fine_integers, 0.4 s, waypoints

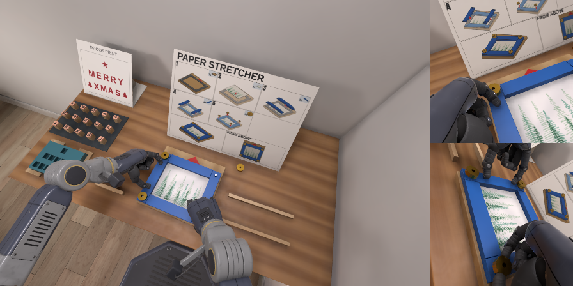R 333 -55 834, 0 1 -100, 70 71 0, 10, tips 16 30 108, 18 64 108, 6 44 69, -10 42 62, -21 41 56. L 410 128 846, -2 -42 -91, -100 3 0, 44, tips 17 -8 123, 15 -90 124, 7 -43 74, -10 -40 66, -21 -39 59. Base. Camera 261 -104 1470, 45 12 -88, 33 -94 4
33272,-5522,83436,-11948,-29037,-87,974,1584,2972,10774,1845,6449,10802,624,4443,6931,-1006,4186,6239,-2126,4105,5599,41022,12797,84597,19422,-20056,4276,4401,1723,-757,12341,1523,-8978,12350,659,-4337,7371,-1029,-4026,6570,-2142,-3929,5948,0,0,0

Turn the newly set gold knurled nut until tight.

33338,-5442,83401,-11954,-29027,-73,1563,1519,2561,10690,1959,6805,10782,627,4443,6853,-1011,4182,6194,-2126,4109,5562,40825,12685,83809,19424,-20115,4298,4282,1244,-894,12367,1425,-8976,12450,660,-4338,7380,-1039,-4040,6556,-2116,-3846,5949,7,6,3
